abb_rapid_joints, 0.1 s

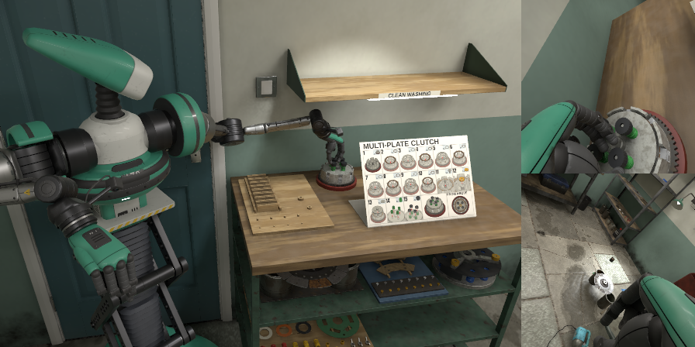R joints 112 71 -98 124 69 -63 48, 485 -202 278, 13 2 -99, 97 21 13, 5, tips 15 32 125, 16 61 126, 7 43 74, -10 40 66, -21 39 59. L joints -39 53 68 74 36 -71 40, 140 841 112, -1 0 -100, -4 -100 0, 25, tips 15 -27 124, 24 -67 125, 6 -67 126, -10 -40 66, -21 -39 59. Torso joints 314. Base. Camera 1076 -389 801, -67 59 -44, 66 75 0
T_ROB_R: MoveAbsJ [112.4,71.0,-97.6,124.5,69.1,-62.7,47.6], vmax, fine, tool0;
T_ROB_R: g_MoveTo 4.6;
T_ROB_R: Set_thumb [14.9,32.4,124.6];
T_ROB_R: Set_index [15.7,61.1,125.7];
T_ROB_R: Set_middle [6.5,43.1,73.6];
T_ROB_R: Set_ring [-10.1,40.1,66.1];
T_ROB_R: Set_little [-21.2,39.1,59.4];
T_ROB_L: MoveAbsJ [-39.4,53.4,68.5,74.0,36.1,-70.6,39.7], vmax, fine, tool0;
T_ROB_L: g_MoveTo 25.4;
T_ROB_L: Set_thumb [15.2,-26.6,124.3];
T_ROB_L: Set_index [23.7,-67.0,125.4];
T_ROB_L: Set_middle [6.0,-66.9,125.7];
T_ROB_L: Set_ring [-10.0,-40.4,65.8];
T_ROB_L: Set_little [-21.3,-39.1,59.4];
Set_torso [314.1];
Set_base [0.0,0.0,0.0];

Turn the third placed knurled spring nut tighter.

T_ROB_R: MoveAbsJ [112.4,71.1,-97.5,124.6,69.1,-62.7,47.6], vmax, fine, tool0;
T_ROB_R: g_MoveTo 5.1;
T_ROB_R: Set_thumb [14.8,32.5,124.6];
T_ROB_R: Set_index [16.3,61.3,125.8];
T_ROB_R: Set_middle [6.5,43.1,73.7];
T_ROB_R: Set_ring [-10.1,40.1,65.9];
T_ROB_R: Set_little [-21.0,39.1,59.4];
T_ROB_L: MoveAbsJ [-37.8,54.6,65.7,73.0,32.4,-73.0,47.9], vmax, fine, tool0;
T_ROB_L: g_MoveTo 25.2;
T_ROB_L: Set_thumb [15.1,-26.8,124.3];
T_ROB_L: Set_middle [5.8,-67.4,125.6];
T_ROB_L: Set_ring [-10.1,-40.3,65.8];
T_ROB_L: Set_little [-21.5,-39.4,58.7];
Set_base [-0.1,-0.1,0.0];
